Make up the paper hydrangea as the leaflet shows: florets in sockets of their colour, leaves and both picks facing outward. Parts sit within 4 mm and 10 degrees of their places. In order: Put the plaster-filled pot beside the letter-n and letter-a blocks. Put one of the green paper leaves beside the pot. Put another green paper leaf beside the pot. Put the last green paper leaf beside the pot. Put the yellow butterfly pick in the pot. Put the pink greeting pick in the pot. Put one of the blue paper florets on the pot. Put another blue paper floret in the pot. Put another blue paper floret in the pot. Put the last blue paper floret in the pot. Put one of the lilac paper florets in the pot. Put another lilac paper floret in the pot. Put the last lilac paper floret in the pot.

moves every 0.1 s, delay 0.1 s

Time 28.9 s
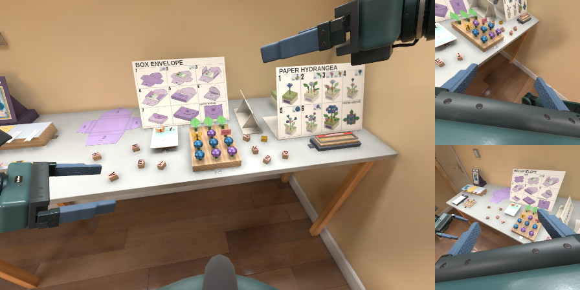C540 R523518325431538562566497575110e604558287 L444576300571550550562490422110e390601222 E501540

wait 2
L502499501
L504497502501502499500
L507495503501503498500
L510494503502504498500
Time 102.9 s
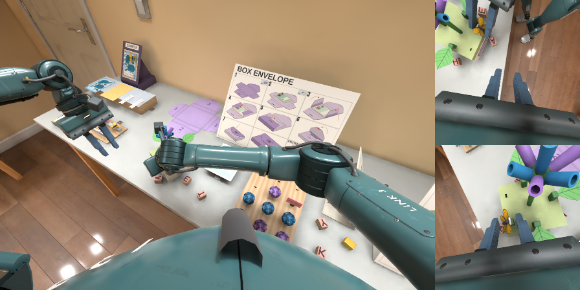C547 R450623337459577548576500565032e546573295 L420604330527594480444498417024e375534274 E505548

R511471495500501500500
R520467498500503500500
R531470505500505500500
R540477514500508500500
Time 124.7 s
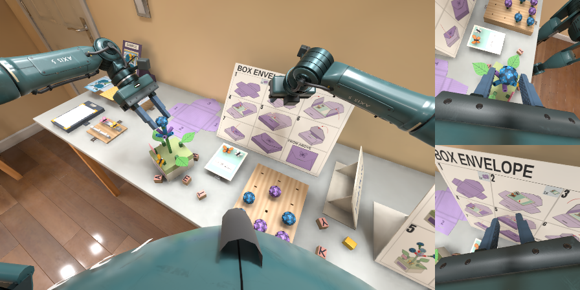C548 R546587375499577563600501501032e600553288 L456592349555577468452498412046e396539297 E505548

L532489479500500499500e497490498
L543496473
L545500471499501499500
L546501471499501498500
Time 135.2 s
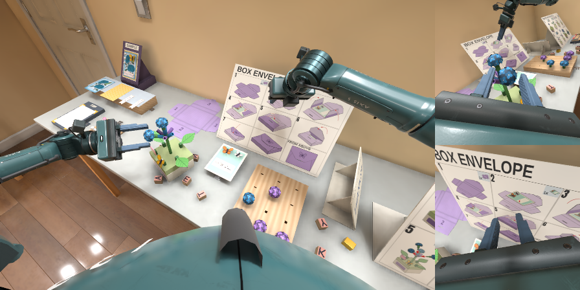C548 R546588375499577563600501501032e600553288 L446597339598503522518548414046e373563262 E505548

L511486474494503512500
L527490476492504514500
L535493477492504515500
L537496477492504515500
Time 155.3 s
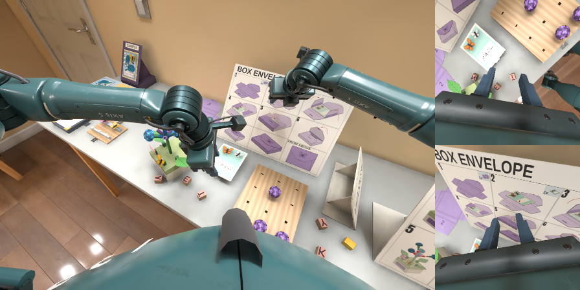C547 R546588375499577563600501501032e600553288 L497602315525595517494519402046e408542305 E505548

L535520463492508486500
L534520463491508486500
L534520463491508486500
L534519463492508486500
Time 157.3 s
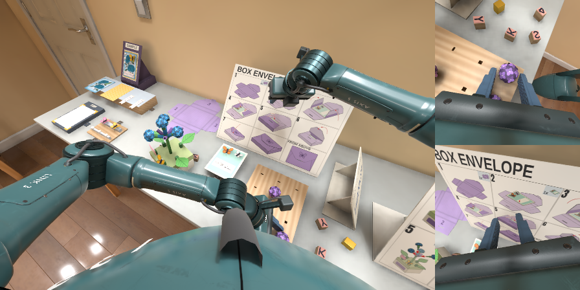C547 R546588375499577563600501501032e600553288 L539633279561577483473500404042e431578301 E505548

hold
L500500500500500500497
L500500500500500500496
hold
L500500500500500500497
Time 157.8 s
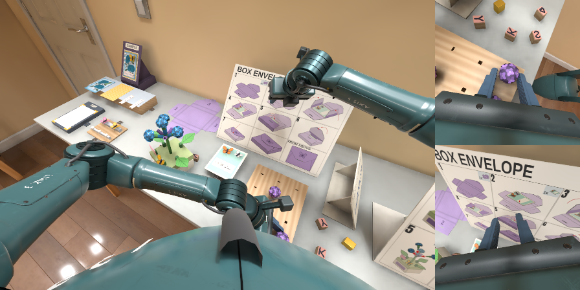C547 R546588375499577563600501501032e600553288 L539634279561577483473500404038e431578301 E505548

hold
L500500500500500500497
hold
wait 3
L500486500
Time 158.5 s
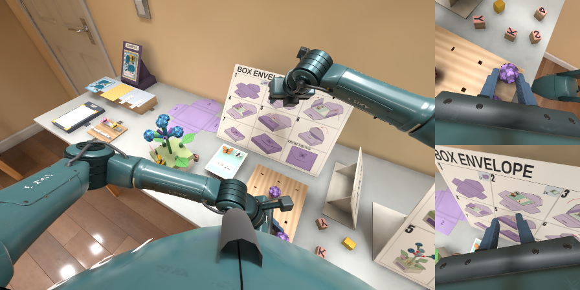C547 R546588375499577563600501501032e600553288 L539634279561577483473500404034e431578301 E505548

L500471500
L498462501
L494459504502501501500e496475512
L483462511505501502500e487471511
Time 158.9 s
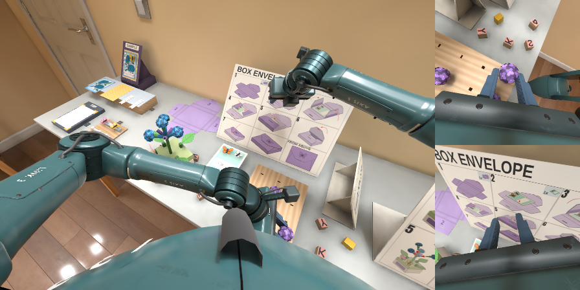C547 R546588375499577563600501501032e600553288 L538621280561577483473500404034e431574303 E505548

L472469518508502503500e475469508
L462479524511503504500
L456486528513504504500
L455489530514504504500
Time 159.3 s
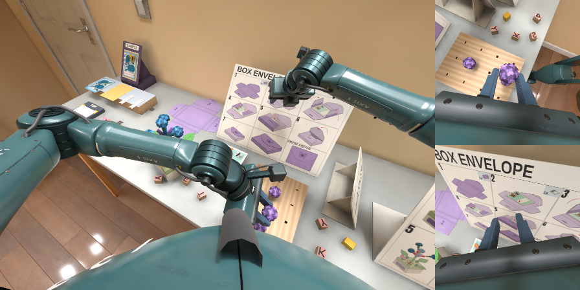C547 R546588375499577563600501501032e600553288 L525609288557582492470512406034e421561306 E505548

L454489530514504504500
L454489530514504505500
L454489530514504505500e462476482
L454489530514504504500
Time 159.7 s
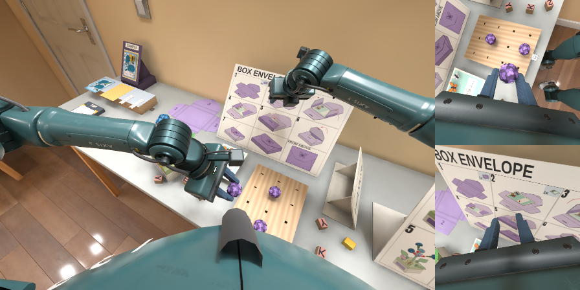C547 R546588375499577563600501501032e600553288 L504604301552585507463529412034e403552301 E505548

L455489530513504504500
L455489530513503505500
L454489531514503505500
L454489531514504504500
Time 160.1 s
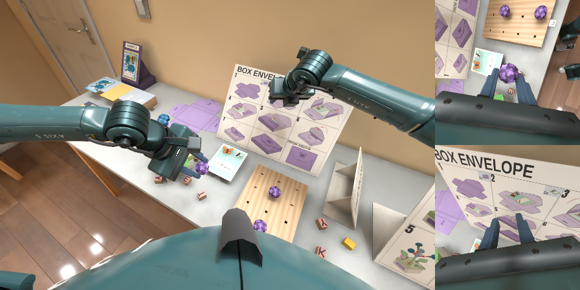C547 R546588375499577563600501501032e600553288 L485599314547586521456544422034e387544290 E505548

L454488531514504504500
L455488530514503505500
L458489529513503505500e481492472
L470495523509502503500
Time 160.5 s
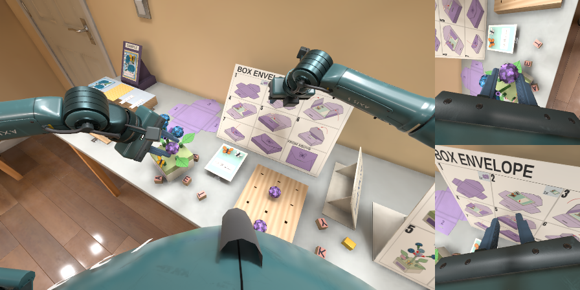C547 R546588375499577563600501501032e600553288 L465594327543583536448556435034e375541275 E505548

L483501517505501501500
R500500500 L493503509
L498501503501500501500
L500500500
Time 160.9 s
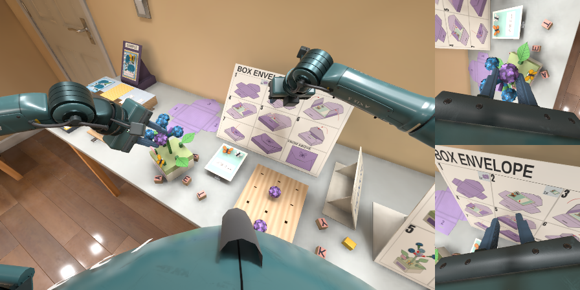C548 R546588375499577563600501501032e600553288 L458594334542581541446559440034e372540270 E505548

hold
L500501500
L501503502499499500500
L502505504
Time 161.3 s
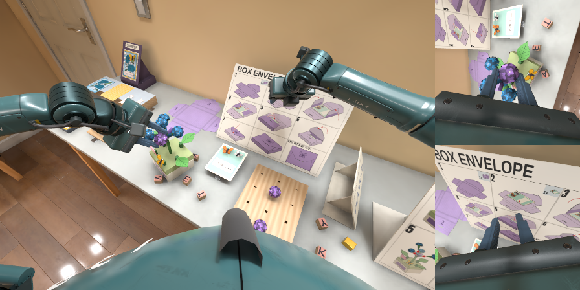C547 R546588375499577563600501501032e600553288 L458594334542581541446559440034e372540270 E505548

L501506505
L499507507
L498507508
L498507509
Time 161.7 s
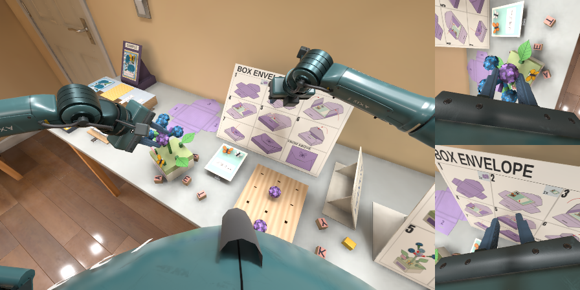C547 R546588375499577563600501501032e600553288 L458597336541581541446558439034e373541272 E505548

L498506508
L499505506
L500503504
hold
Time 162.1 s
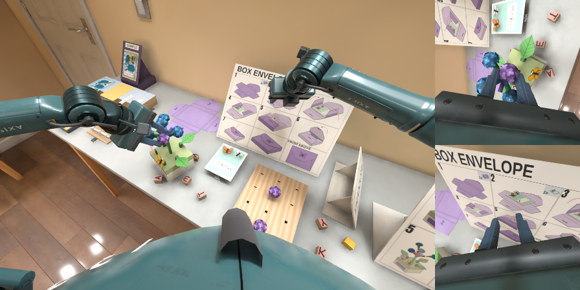C547 R546588375499577563600501501032e600553288 L457600339542581541446558439034e374541273 E505548

hold
L500501501500500500507
hold
hold
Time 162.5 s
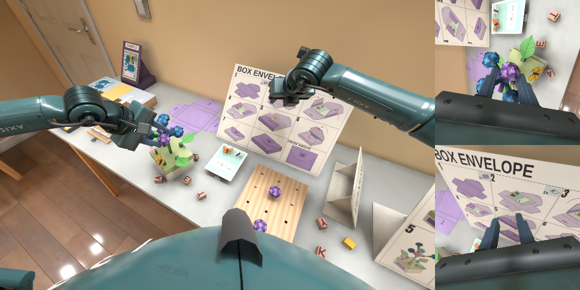C547 R546588375499577563600501501032e600553288 L457600339542581541446558439041e374541273 E505548

hold
L499498498
L498489491
L499480482499499500500
L507481471496497498500
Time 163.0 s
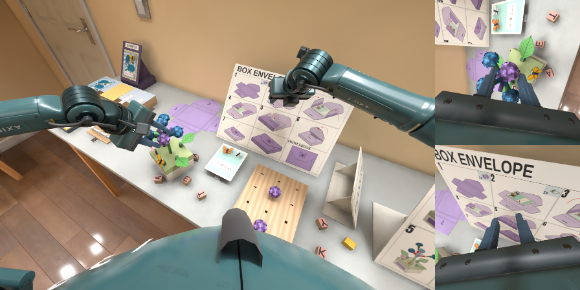C548 R546588375499577563600501501032e600553288 L457598338542581541446558439041e373541272 E505548

L517489464492496496505
L528503465488494495500
L537517470486492494500
L542524472485492493500e520507531
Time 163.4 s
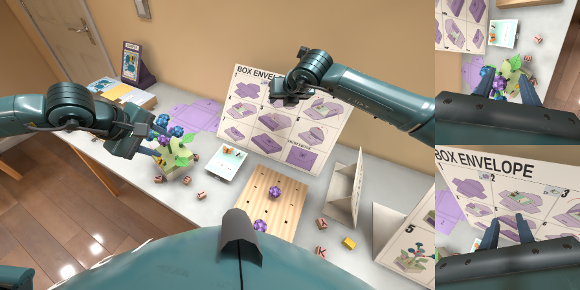C547 R546588375499577563600501501032e600553288 L464593324543583535453554430046e373540271 E505548

L542525472485492492500
L541524471485491492500
L542524471485491493500
L542523472485491493500
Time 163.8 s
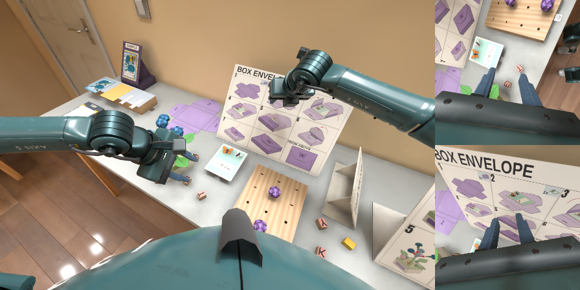C547 R546588375499577563600501501032e600553288 L482604312549585522469540414046e382546284 E505548

L542523472485491493500
L541524472485491492500
L541523473485492492500e530532512
L541523473486492493500e531533509
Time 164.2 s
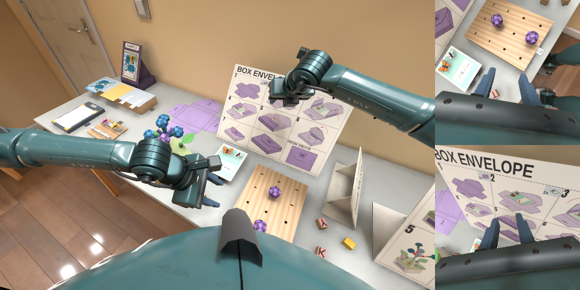C547 R546588375499577563600501501032e600553288 L500614300555583510485522404046e395559294 E505548

L540522474486492493500e531535504
L532517479489493494500e523530499
L522512485492495496500e516521497
L510506493
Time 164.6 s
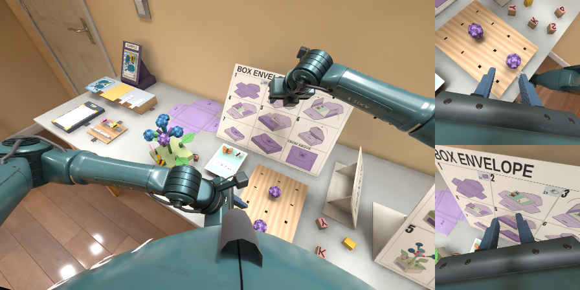C548 R546588375499577563600501501032e600553288 L517623289563578501497503400046e408572296 E505548

L503502498499499499500
hold
hold
L506507500500501500497
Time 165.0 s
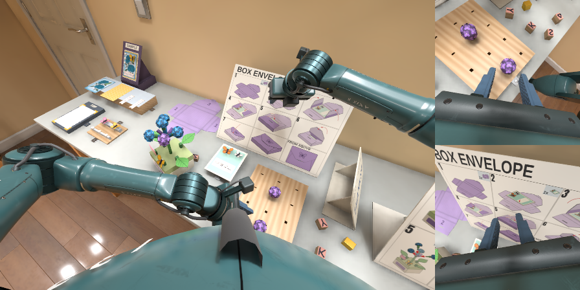C547 R546588375499577563600501501032e600553288 L520625287564577500500500400046e410576295 E505548

L512514500500501501500
L513515499
L511513500
L510512500
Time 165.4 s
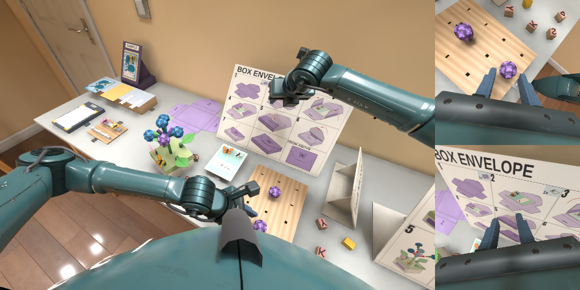C548 R546589375499577563600501501032e600553288 L524629287564577499499500400043e414578296 E505548

L508510500
L504505500
hold
hold
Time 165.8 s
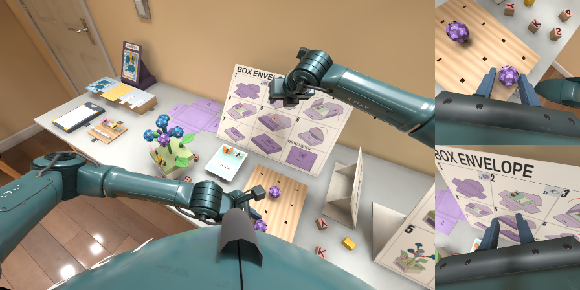C547 R546588375499577563600501501032e600553288 L527633287564577499499500400043e417581295 E505548

L500500500500500500497
L500500500500500500496
L500500500500500500497
hold
